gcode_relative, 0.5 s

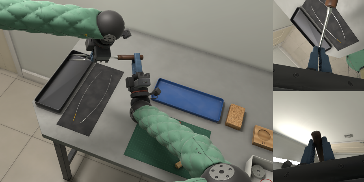R 835 -466 252, 83 28 48, 37 37 -85, 18. L 764 -324 288, 25 31 -92, -87 -34 -35, 4. Camera 55 -527 1018, 63 3 -78, 16 -98 9

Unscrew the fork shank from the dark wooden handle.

T1 G91 G1 X0.9 Y0.9 Z-0.3 A0.0 B0.0 C0.0 S0.1
T2 G91 G1 X3.6 Y1.0 Z-0.9 A-22.1 B45.8 C0.6 S0.0
